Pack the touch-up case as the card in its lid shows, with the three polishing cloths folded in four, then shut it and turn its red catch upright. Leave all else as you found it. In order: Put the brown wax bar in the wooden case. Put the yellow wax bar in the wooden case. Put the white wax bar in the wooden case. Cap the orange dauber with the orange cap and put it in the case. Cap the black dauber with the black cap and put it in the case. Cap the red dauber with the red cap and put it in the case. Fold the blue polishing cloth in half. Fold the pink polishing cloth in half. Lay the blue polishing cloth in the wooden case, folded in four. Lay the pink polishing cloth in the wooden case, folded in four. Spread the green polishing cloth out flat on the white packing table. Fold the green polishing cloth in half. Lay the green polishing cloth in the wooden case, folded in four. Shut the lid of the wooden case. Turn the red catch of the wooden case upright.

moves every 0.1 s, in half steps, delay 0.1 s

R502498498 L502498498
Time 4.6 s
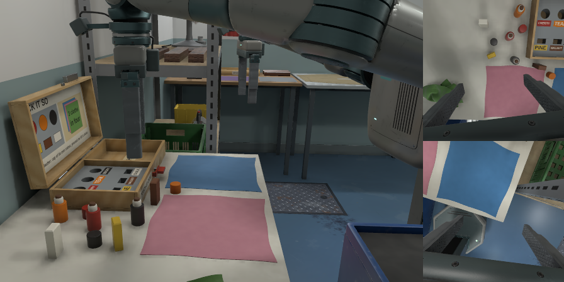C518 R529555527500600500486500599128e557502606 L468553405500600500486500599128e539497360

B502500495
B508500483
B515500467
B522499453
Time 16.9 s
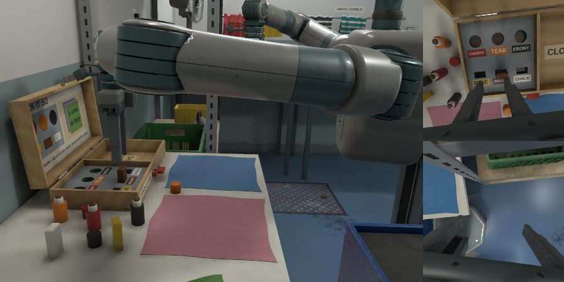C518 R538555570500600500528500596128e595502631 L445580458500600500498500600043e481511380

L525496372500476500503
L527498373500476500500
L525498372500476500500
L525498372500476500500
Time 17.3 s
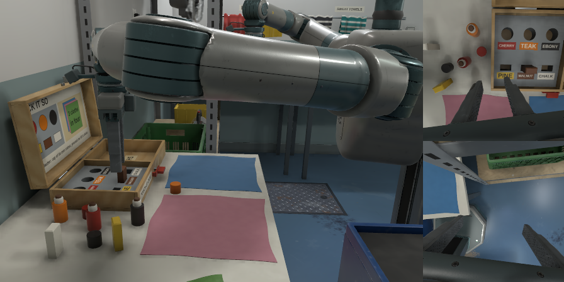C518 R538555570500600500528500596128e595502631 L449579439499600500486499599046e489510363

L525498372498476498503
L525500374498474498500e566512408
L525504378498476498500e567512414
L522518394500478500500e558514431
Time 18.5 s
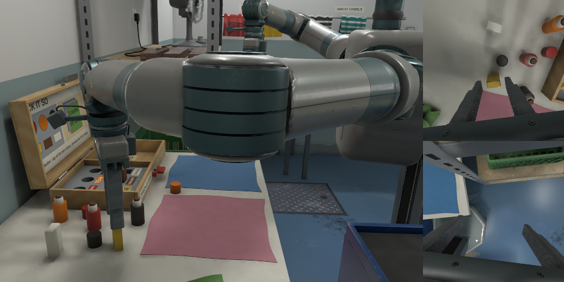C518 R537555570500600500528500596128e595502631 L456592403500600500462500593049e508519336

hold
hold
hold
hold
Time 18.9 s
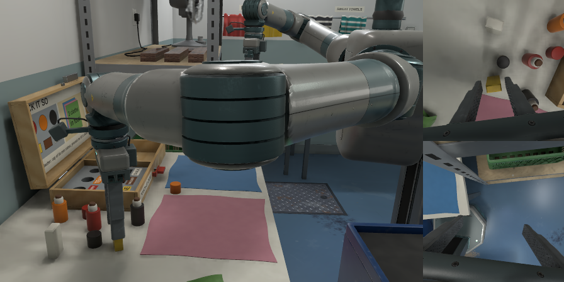C518 R537555570500600500528500596128e595502631 L456596403500600500462500593049e508520336

L502498500502500500495
L504498501
L504498501500500500495
hold
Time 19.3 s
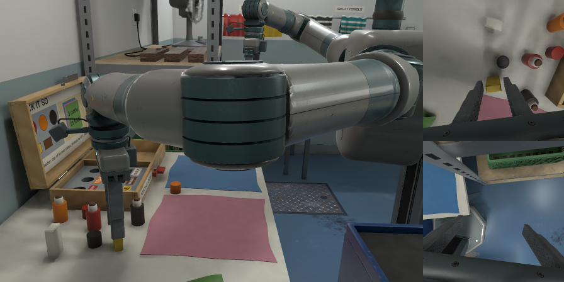C518 R537555570500600500528500596128e595502631 L456596403500600500462500593039e508520336

L502498500500500500495
hold
L502498500500500500495
hold
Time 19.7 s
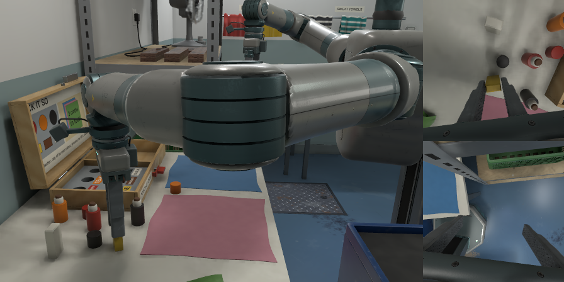C518 R537555570500600500528500596128e595502631 L456596403500600500462500593030e508520336

L502498500500500500495
hold
L502494500
L502478500
L500458500
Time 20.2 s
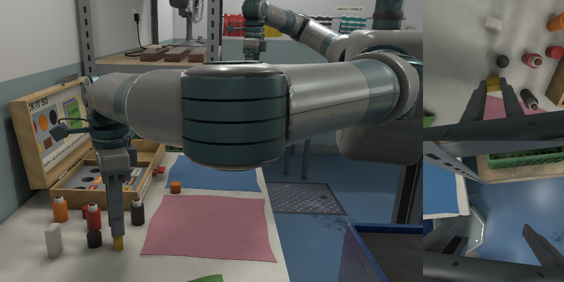C518 R537555570500600500528500596128e595502631 L456596404500600500462500593029e508520336

L500436500e500476502
L502420500e499468504
L501408506500502500500e494466509
L497410518500506500500e487464518
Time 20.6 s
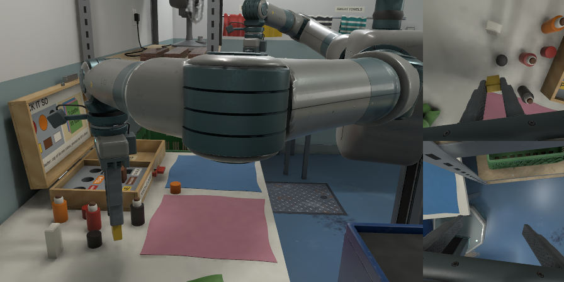C518 R537554570500600500528500596128e595502631 L456589404500600500462499593029e508518336

L490428547500512500500
L481454578500520500500
L475476603498526500500
L470488617498530500500
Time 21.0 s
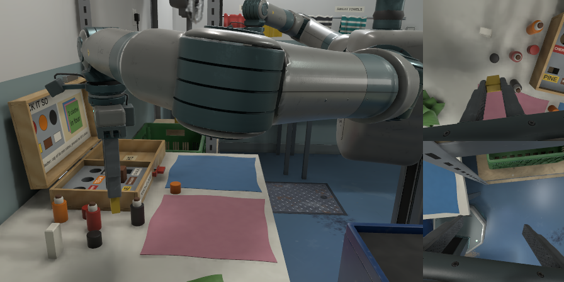C518 R538554570500600500528500596128e595502631 L454577409500600501467499594029e505513340

L471494623500532500500
L471496623502532500500e434488601
L471498623502532500500e437488607
L472500621502532500500
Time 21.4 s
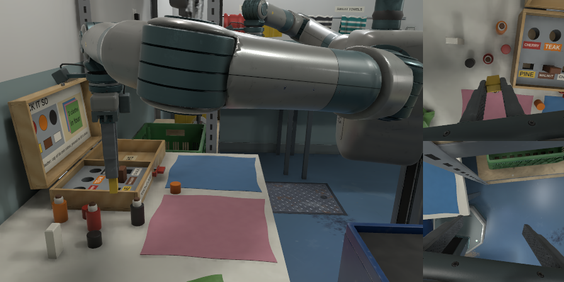C518 R537555570500600500528500596128e595502631 L449576429501600500485500599029e491510358

L473510613500530502500
L477520602500526502500
L484532570500518502500
L491542541
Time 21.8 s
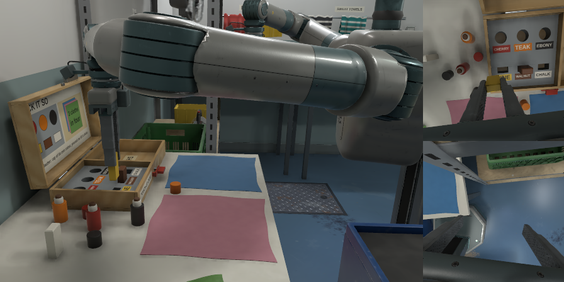C518 R537555570500600500528500596128e595502631 L444578447501600499501501600029e484510373

L497546516502506500500
L501544504
L502530500
hold
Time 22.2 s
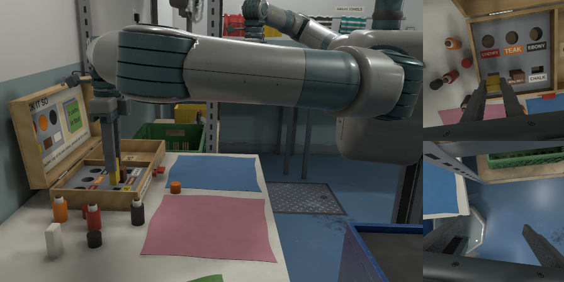C518 R537555570500600500528500596128e595502631 L443584450500600500504500600029e483513375

hold
L502502498
L502500498
hold
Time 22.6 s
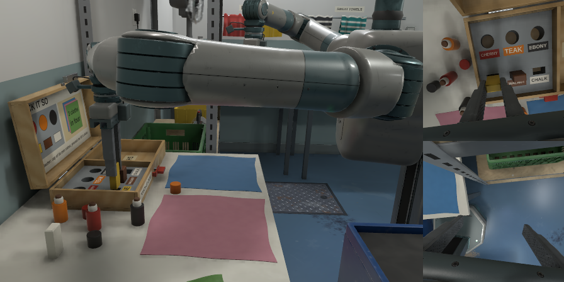C518 R538555570500600500528500596128e595502631 L443586450500600500504500600029e483515375

hold
L500502498500498500500
L500506498500498502500
L500510498
L502512498
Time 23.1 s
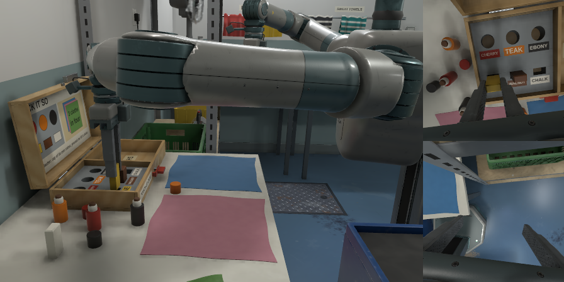C518 R537555570500600500528500596128e595502631 L443587450500600500504500600029e483515375

L502514498
L502514498e497504506
L502514498e497502508
L502512500
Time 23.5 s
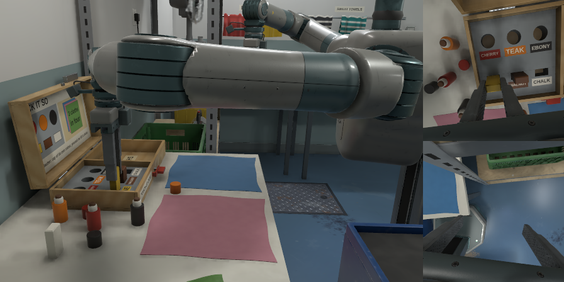C518 R537555570500600500528500596128e595502631 L443589450500600500503500600029e483516375

L502512500
L502512498
L500514498
L500514498
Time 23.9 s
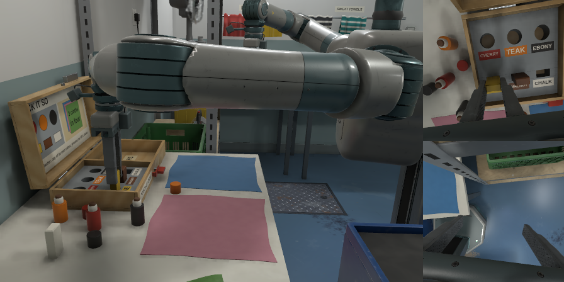C518 R537555570500600500528500596128e595502631 L443591450500600500503500600029e483516375

L500512498
L502512498
L502512498
L502512498
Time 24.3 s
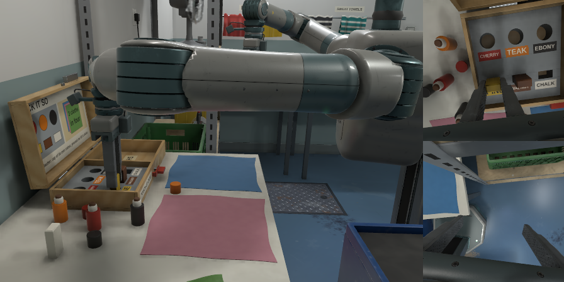C518 R537555570500600500528500596128e595502631 L443593450500600500503500600029e483517375

L502510498
L502498498
hold
hold
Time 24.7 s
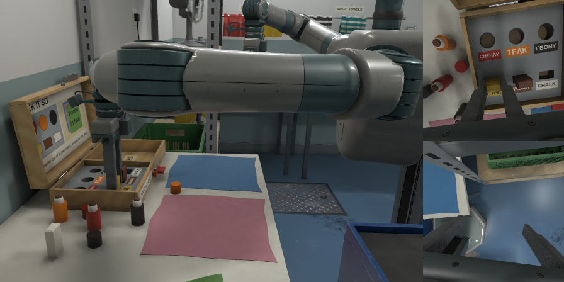C518 R538555570500600500528500596128e595502631 L443594450499600500503500600029e483518375

hold
hold
hold
L502498498500500500510
L502498500500500500509
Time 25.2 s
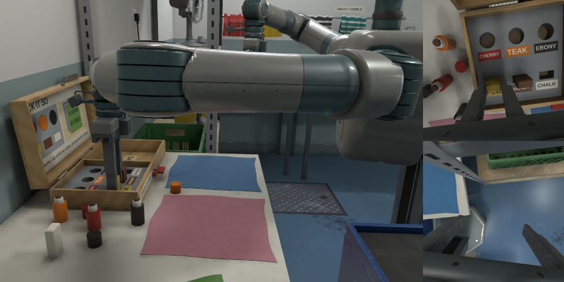C518 R537555570500600500528500596128e595502631 L443594450500600500503500600034e483518375

hold
hold
hold
hold
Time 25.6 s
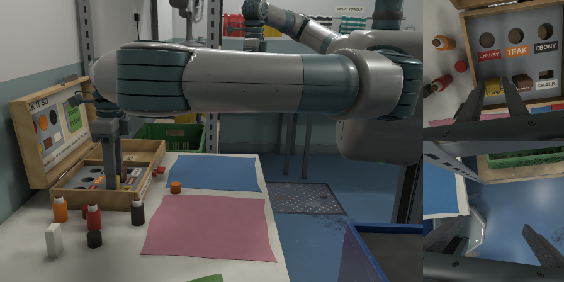C518 R537555570500600500528500596128e595502631 L443594450500600500503500600038e482518375

hold
L500482498
L500462498
L501438496
L501424492
L494424475
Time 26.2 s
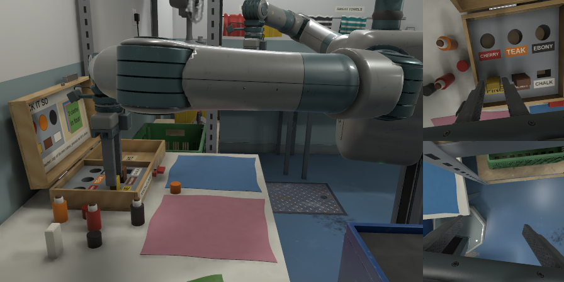C518 R537555570500600500528500596128e595502631 L443590450500600500503500600038e483516375

L488432451500500500503
L478454423e522480455
L472474402
L470490389
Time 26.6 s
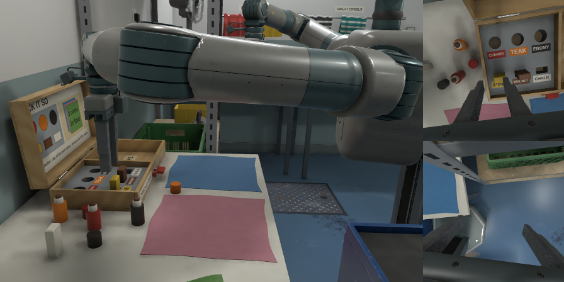C518 R538555570500600500528500596128e595502631 L442580445499600500503500600041e485512371

L469496383500500498504
L467498383
L467498383
L467498383e531504448
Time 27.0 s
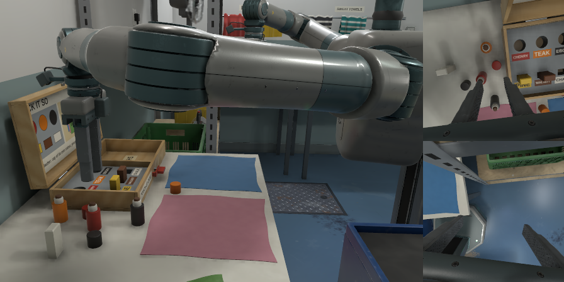C518 R537555570500600500528500596128e595502631 L437579427500600500504500600045e490512360

L467498383500498502504
L469500385
L470508391
L476524411498500500500
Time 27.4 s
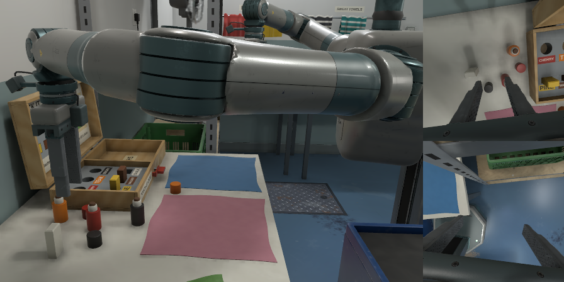C518 R537555570500600500528500596128e595502631 L431579410500600501503499600049e495513352

L483540434
L491550460
L495554479
L499554492
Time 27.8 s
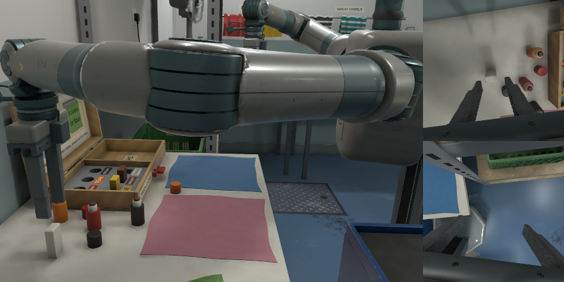C518 R537554570500600500528500596128e595502631 L428584398501600500503500600049e497516348

L500552498e495516505
L502550500
L502544500
L502530500
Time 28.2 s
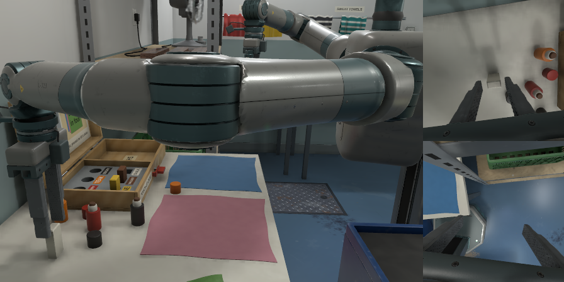C518 R537555570500600500528500596128e595503631 L428592397501600500503500600049e497519348

hold
hold
hold
hold
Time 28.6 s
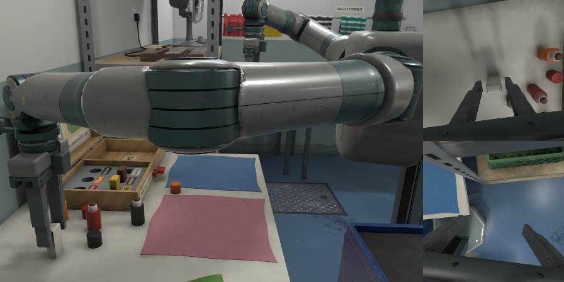C518 R537554570500600500528500596128e595503631 L428596397500600500503500600049e497521348

L502498500502500500495
L504498503
L504498503502500502495
hold
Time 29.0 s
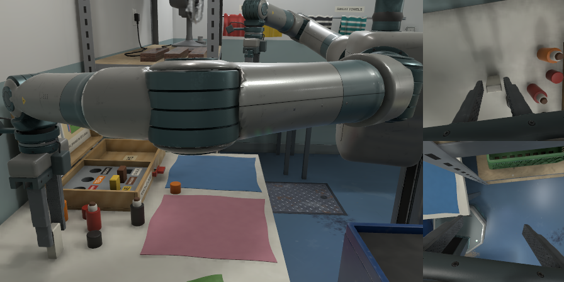C518 R537555570500600500528500596128e595503631 L428596397500600500503500600044e497521348

L502498500500500502495
hold
L502498498500500500495
hold
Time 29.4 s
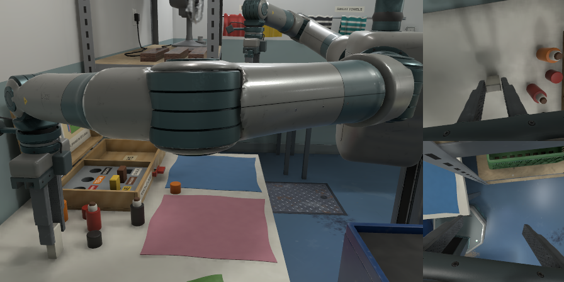C518 R537555570500600500528500596128e595503631 L428596397499600501503499600030e498521347

L502496500500500500495
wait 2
L502498500
L502488500
L502472500
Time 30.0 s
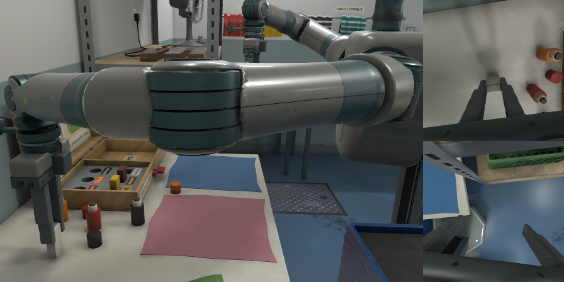C518 R537555570500600500528500596128e595503631 L428596397500600501503499600029e498521347

L502448500
L502428500
L502414500
L502406502
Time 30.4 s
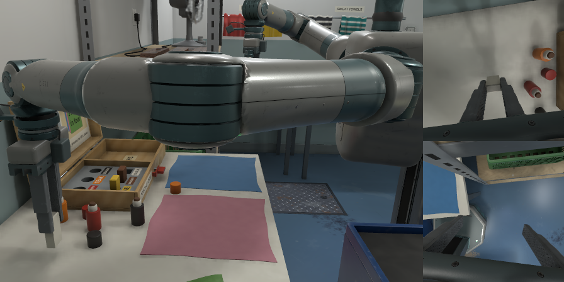C518 R537555570500600500528500596128e595503631 L428589397499600501503499600029e498519347

L505412517e491462517
L511424542e483462528
L518444572
L523468595
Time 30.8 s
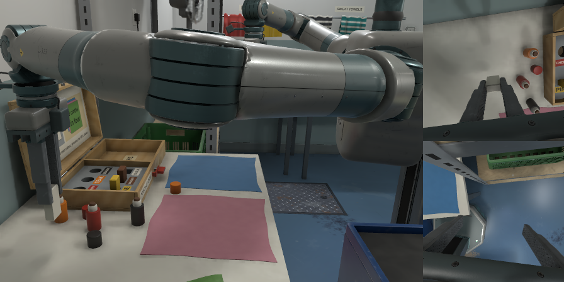C518 R537554570500600500528500596128e595502631 L428576400499600501503499600029e498514348

L524482611
L527492618
L528496620500502498500e460490568
L528498620e462488571
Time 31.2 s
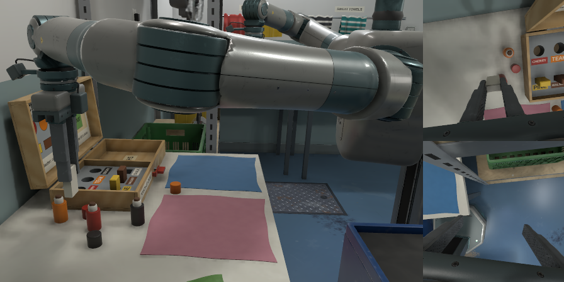C518 R537555570500600500528500596128e595502631 L432573419500600500503500600029e492511358

L528498620
L528498622500500500500
L528498622
L528498622
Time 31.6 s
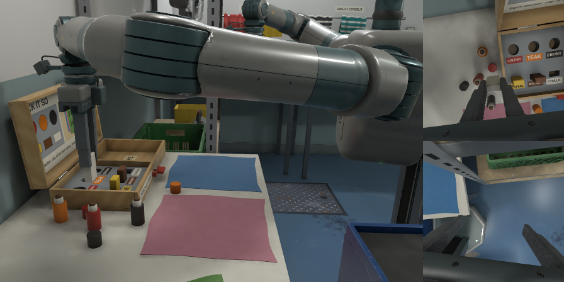C518 R537555570500600500528500596128e595502631 L435573436500600500504500600029e487509366

L528498620e469490586
L528498620
L528498620
L528498620
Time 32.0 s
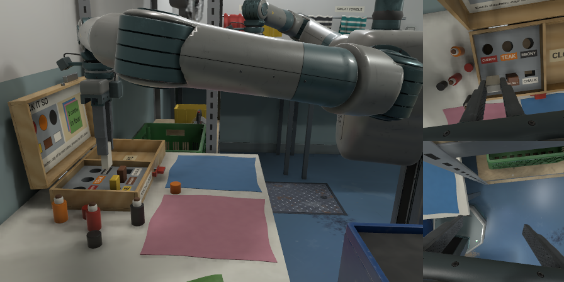C518 R537555570500600500528500596128e595502631 L440573457500600500504500600029e481508383

L528500620
L527504616
L524516597e485504587
L517532568
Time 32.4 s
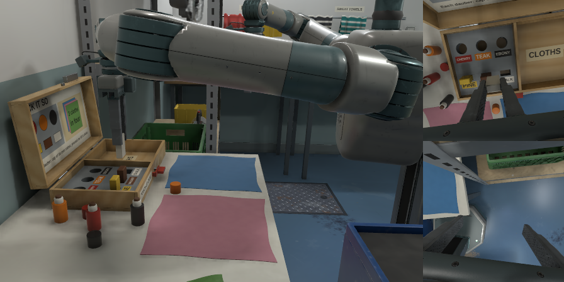C518 R537555570500600500528500596128e595502631 L443574473500600500504500600029e478508394

L510544538
L505548517
L503548505
L502546500
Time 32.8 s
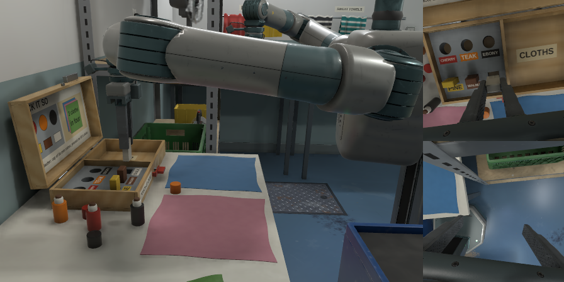C518 R538555570500600500528500596128e595502631 L444580480500600500504500600029e477510401

L502536498
L502522498
hold
hold
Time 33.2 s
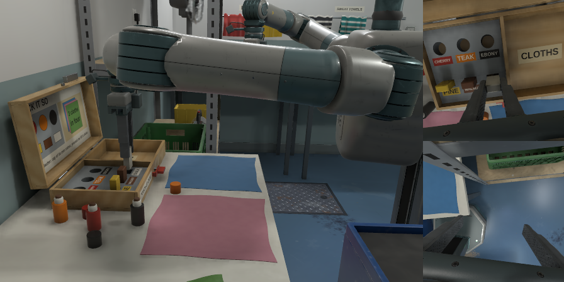C518 R537555570500600500528500596128e595502631 L445586481500600500504500600029e477513401

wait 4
L501498496
hold
hold
L501500496
L501504496
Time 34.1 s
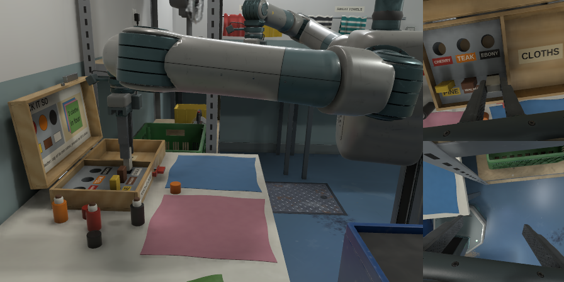C518 R538555570500600500528500596128e595502631 L444586480500600500504500600029e476514401

L501508496
L501510496
L501512496
L500512498
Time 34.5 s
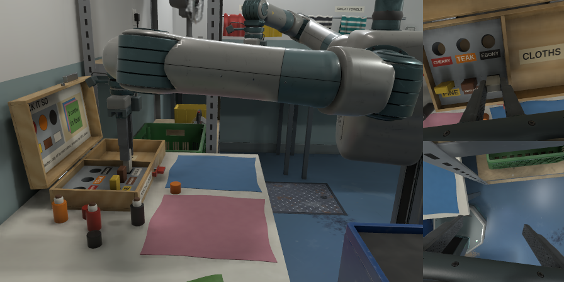C518 R538555570500600500528500596128e595502631 L444588480500600500504500600029e476515401

L502512498
L502512498
L502514498
L502514498
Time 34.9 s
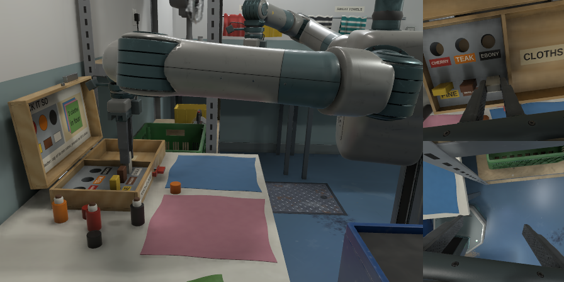C518 R538555570500600500528500596128e595502631 L444590480500600500504500600029e476516401

L502514498
L500512498
L500512498
L500512498
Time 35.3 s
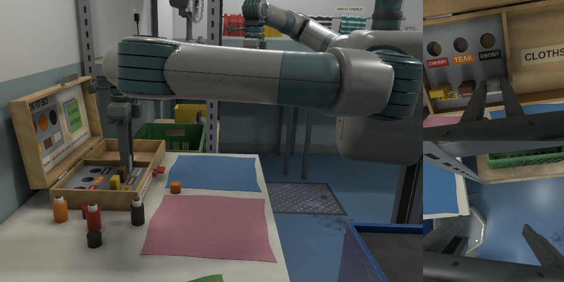C518 R538555570500600500528500596128e595502631 L444592480500600500504500600029e476517401

L502512498
L502512498
L502510498
hold
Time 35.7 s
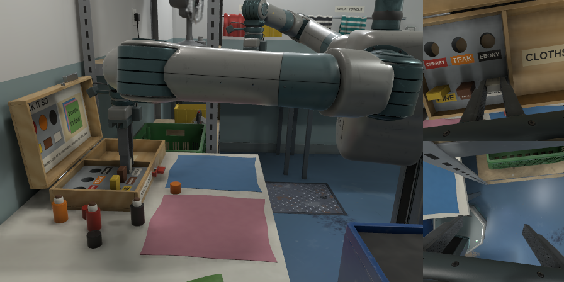C518 R538555570500600500528500596128e595502631 L444594480500600500504500600029e476518401

hold
hold
L500498498
hold
hold
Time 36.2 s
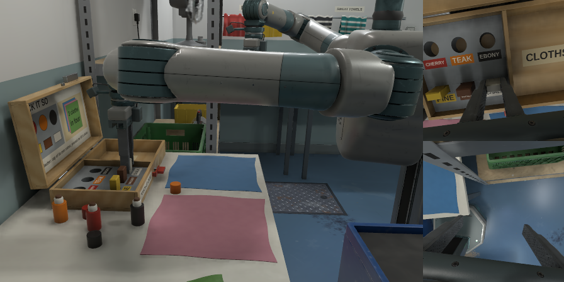C518 R538555570500600500528500596128e595502631 L444594480500600500504500600029e476519401

hold
hold
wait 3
L502498498500500500510
hold
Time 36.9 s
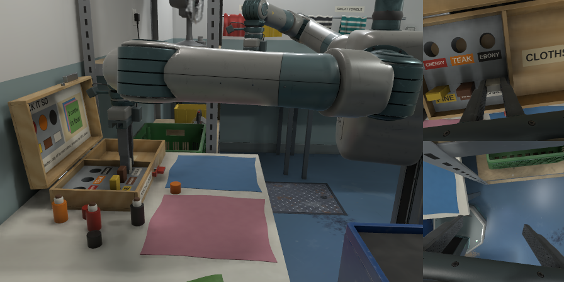C518 R538555570500600500528500596128e595502631 L444594480500600500504500600029e476519401

hold
hold
L503484496
L503466496
L505442495
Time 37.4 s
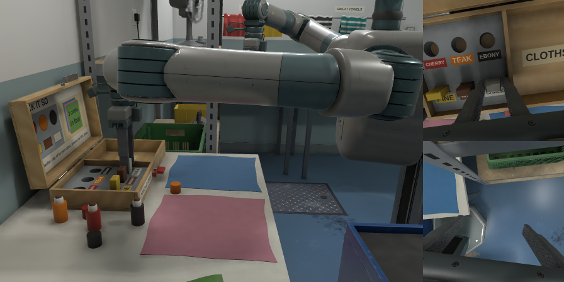C518 R537555570500600500528500596128e595502631 L444594480500600500504500600039e476518401

L513428492500500500503
L541438483
L570460471500502500503e510472455
L594482461
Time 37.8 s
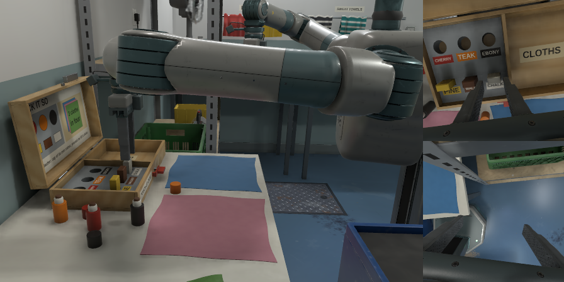C518 R538555570500600500528500596128e595502631 L447584479500600500504500600043e477513398

L607498453
L614506452
L614512452500500498504
L605522457
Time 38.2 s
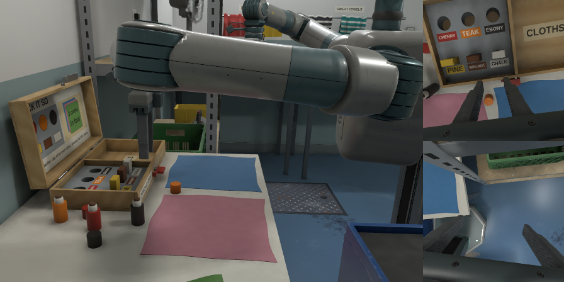C518 R538555570500600500528500596128e595502631 L463584472499600500504500600047e479512388

L592534461
L570548471
L546556479e501530482
L526560488e498530498
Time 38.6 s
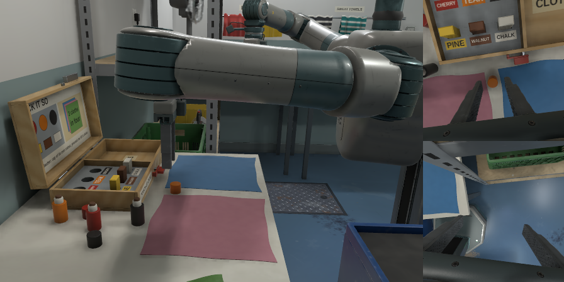C518 R538555570500600500528500596128e595502631 L476589467499600500504500600047e480515382

L513558494
L505556497
L502554498
L500552498
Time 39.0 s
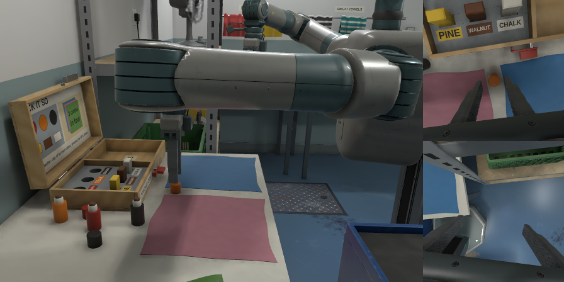C518 R538555570500600500528500596128e595502631 L479597466500600500504500600047e480519382

L502546498
L502532498
hold
hold
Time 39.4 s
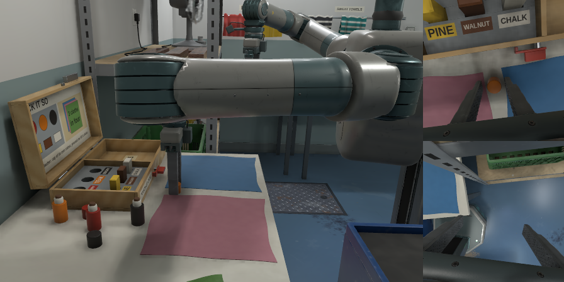C518 R537555570500600500528500596128e595502631 L479605466500600500504500600047e480523383

hold
hold
L500496500502498500492
L500494500
